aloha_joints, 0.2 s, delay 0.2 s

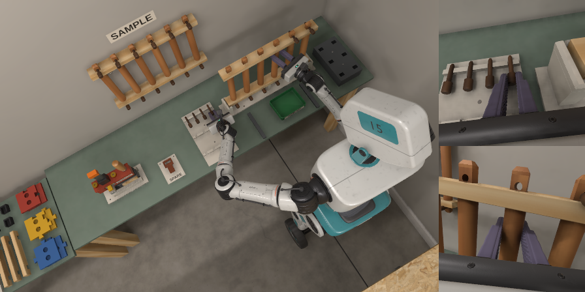R joints 27 -9 -17 94 -8 -33 7, 704 -29 292, 96 26 0, 26 -96 0, 31. L joints 62 48 -87 78 25 -33 67, 690 328 24, 77 1 -64, 1 -100 0, 16. Torso joints 386. Base. Camera -54 480 1631, 33 -6 -94, -48 -87 -12
[1.075, 0.833, -1.521, 1.353, 0.436, -0.580, 1.171, 0.13, 0.476, -0.161, -0.304, 1.640, -0.142, -0.578, 0.121, 0.24, 0.386, 0.000, 0.000, 0.000]

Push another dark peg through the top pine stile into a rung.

[1.128, 0.925, -1.517, 1.524, 0.480, -0.674, 1.156, 0.00, 0.475, -0.161, -0.304, 1.640, -0.143, -0.576, 0.121, 0.00, 0.387, 0.000, 0.000, 0.000]
